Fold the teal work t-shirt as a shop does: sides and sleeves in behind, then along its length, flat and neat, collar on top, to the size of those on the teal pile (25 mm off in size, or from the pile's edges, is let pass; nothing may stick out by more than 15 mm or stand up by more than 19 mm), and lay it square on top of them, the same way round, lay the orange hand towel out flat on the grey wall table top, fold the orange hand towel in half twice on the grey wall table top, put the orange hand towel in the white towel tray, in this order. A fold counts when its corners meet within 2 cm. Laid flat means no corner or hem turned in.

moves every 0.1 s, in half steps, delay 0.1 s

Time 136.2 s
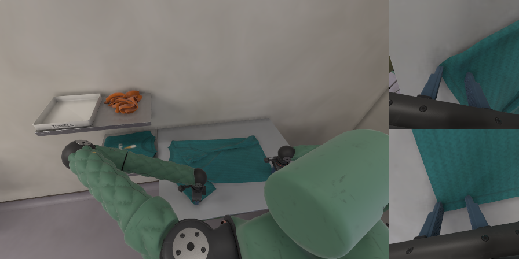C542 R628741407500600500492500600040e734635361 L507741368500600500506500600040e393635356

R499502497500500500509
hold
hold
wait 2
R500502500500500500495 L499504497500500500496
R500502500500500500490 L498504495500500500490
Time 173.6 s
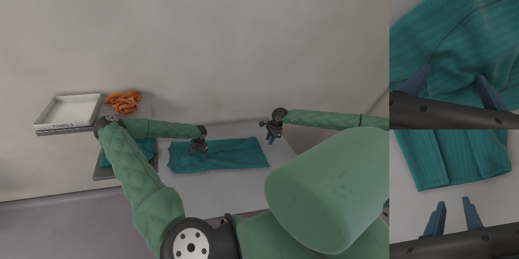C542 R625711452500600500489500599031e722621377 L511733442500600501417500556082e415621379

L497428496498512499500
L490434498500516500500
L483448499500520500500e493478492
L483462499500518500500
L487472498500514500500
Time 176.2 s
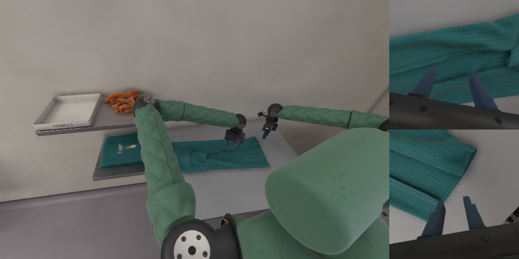C542 R623712466500600500567500574037e714622385 L568712438500600499404500528053e458612402

R492504521500536500500 L588502495503480499496
R492504521503536499500 L588504495503480499500
R492506523503536499500e470508526 L588504495501480498497e587522521
R491508524500536500503e469510528 L591508494501480498500
R493508523500534500500e470512526 L588510497500482500497
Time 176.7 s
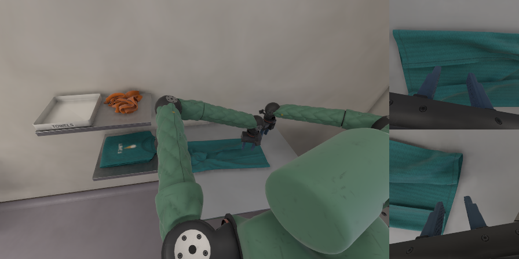C542 R621715473500600500588500547037e709623389 L592714438500600500401500510047e479615407

R492512523500534500500e469514528 L590514496500482500500
R491510524503534499500e469514528 L590512496501480498497
R492508521503530499500 L579512497503482499500
R493508514500526500500 L565510498503486499500
R492504512500520500500 L548506496501490498500
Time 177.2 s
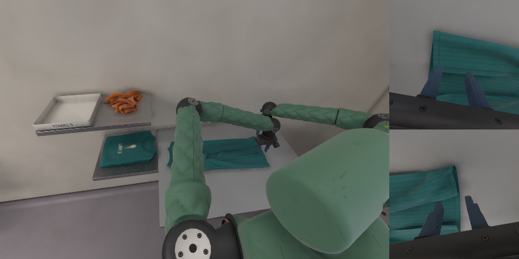C542 R620718479500600501598500520040e705625393 L615718437500600500400500494041e500620409

R494502508500514500500 L533504496500492500500
R496498503 L516500499e531514499
hold
hold
R499498497
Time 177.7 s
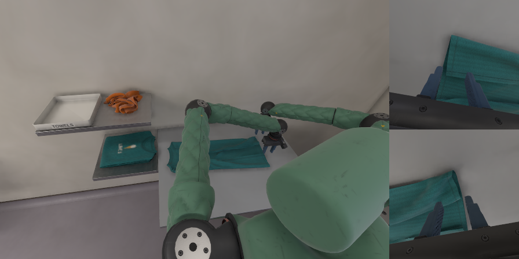C542 R619719481500600500599500512040e703625394 L621719437500600500401500489041e505621409

hold
hold
hold
R498496499
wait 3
R496504498 L497502496
R495512497 L495510496
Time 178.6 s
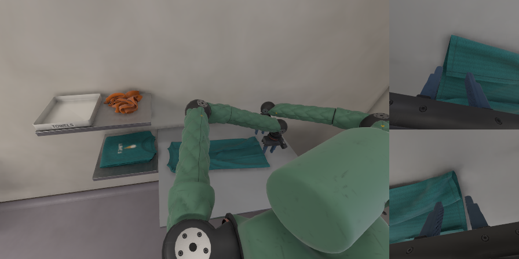C542 R619720481500600500599500512040e703626394 L621720437500600500401500489041e505621409

R492522498500502500500 L496522494
R491528500501502503503 L496530494499500502500
R488538501500500504500 L495540491500500504500
R488546501 L495544491500500504500e525536499
R488548501500500504500 L497546492e525538499
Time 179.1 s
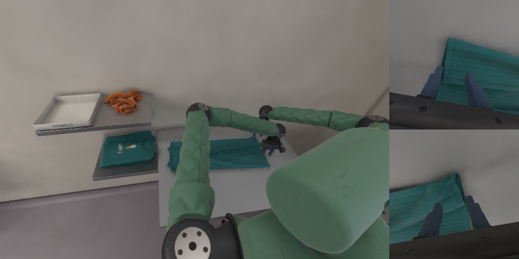C542 R617729482498600500599502511043e701631396 L620729436497600500401497489041e507627409

R494546499 L496548494501500503500e528538498
R496540498 L498544495
R497532496 L498534495
R499526497 L496526498500500500500
R498514499 L498516499
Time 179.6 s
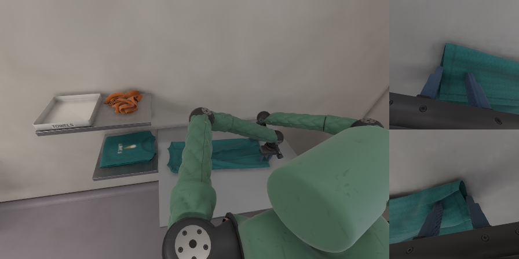C542 R616740482496600500599504511043e699636397 L620740435496600500401496489041e509633409

R497506496
hold
L498506499
R499502497
R499502497500500500494 L496506498499500502496
R497502496
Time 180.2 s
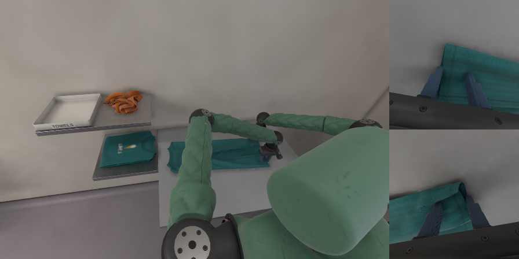C542 R616741482496600500599504511043e698636397 L620740435496600500401496489040e509634408

R495502497500500500490 L495506497502500501490
hold
R495502496500500500496 L493504497499500502495
R494502495 L491504496499500502500
R494502495500500500494 L490504498499500502494
